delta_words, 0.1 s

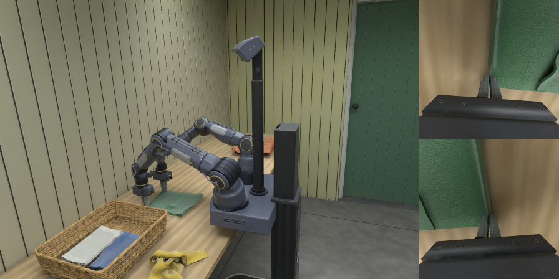R -319 797 1696, 4 100 -2, -91 5 42, 4. L -395 797 1508, 4 100 -2, 93 -5 -37, 4. Base. Camera 1612, -1 28 96, 100 5 0

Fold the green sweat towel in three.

R right 3 up 1 tipaway 0 close 4 L right 2 up 2 near 1 tipaway 0 close 2 B500500500
